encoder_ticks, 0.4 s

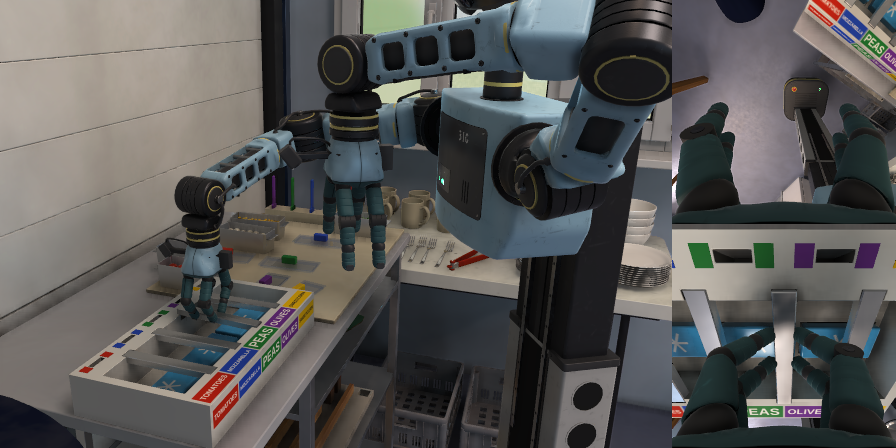R joints 80 28 -95 76 -96 79 -11, 537 -129 85, -1 0 -100, -49 -87 0, 15, tips 18 -15 130, 19 16 130, -19 16 130, -19 -16 130. L joints -10 131 33 127 -48 80 -41, 347 222 338, 0 0 -100, 0 -100 0, 112, tips 19 66 131, 19 -66 131, -19 -66 131, -19 66 131. Torso joints 784. Base. Camera 521 981 619, -19 -93 -32, -98 19 1
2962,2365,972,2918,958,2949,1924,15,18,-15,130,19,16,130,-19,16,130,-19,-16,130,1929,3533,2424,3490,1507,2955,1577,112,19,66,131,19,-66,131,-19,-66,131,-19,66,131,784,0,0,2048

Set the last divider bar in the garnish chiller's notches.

2950,2359,971,2899,960,2940,1912,1,18,1,124,19,-12,115,-19,-12,115,-19,11,116,1929,3533,2424,3490,1507,2955,1577,112,19,66,131,19,-66,131,-19,-66,131,-19,66,131,784,0,0,2048
